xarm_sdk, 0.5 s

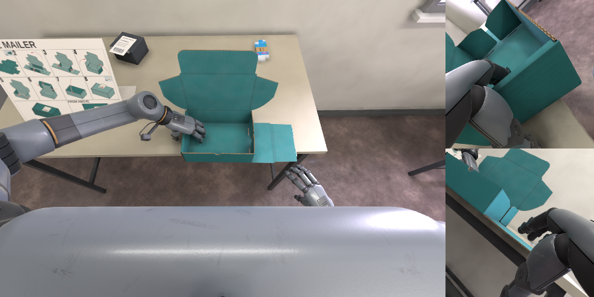R 280 -259 790, 63 35 -70, 61 34 71, 96, tips 16 -13 122, 29 106 124, 6 107 125, -18 107 121. L 457 133 819, 4 0 -100, 0 100 0, 78, tips 17 1 124, 28 -93 125, 6 -95 124, -17 -94 121. Base. Head 0 65. Camera 107 1 1484, 42 0 -91, 0 -100 0
right.set_servo_cartesian([279.7, -259.3, 789.9, 134.4, 0.1, 119.1])
right.set_gripper_position(850)
right.move_thumb(16.5, -13.0, 121.6)
right.move_index(29.0, 105.8, 123.6)
right.move_middle(5.6, 107.3, 124.9)
right.move_ring(-18.0, 107.2, 120.9)
left.set_servo_cartesian([457.2, 133.2, 818.7, 179.9, 2.1, 179.7])
left.set_gripper_position(690)
left.move_thumb(16.6, 0.8, 123.8)
left.move_index(27.8, -92.6, 124.8)
left.move_middle(5.6, -94.5, 124.3)
left.move_ring(-16.8, -94.2, 121.3)
base.move(0.0, 0.0, 0.0)
head.move(0.0, 65.4)

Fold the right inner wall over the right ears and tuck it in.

right.set_servo_cartesian([313.0, -244.3, 732.5, 119.9, -0.3, 117.4])
right.move_thumb(16.8, -12.4, 122.4)
right.move_index(29.4, 105.4, 123.9)
right.move_middle(5.6, 107.0, 124.9)
right.move_ring(-17.8, 106.5, 120.6)
left.set_servo_cartesian([455.4, 134.0, 806.8, 177.7, 2.2, 179.6])
left.set_gripper_position(717)
left.move_thumb(16.7, 0.7, 123.8)
left.move_index(28.8, -100.1, 123.8)
left.move_middle(5.6, -94.1, 124.5)
left.move_ring(-16.4, -94.4, 121.3)
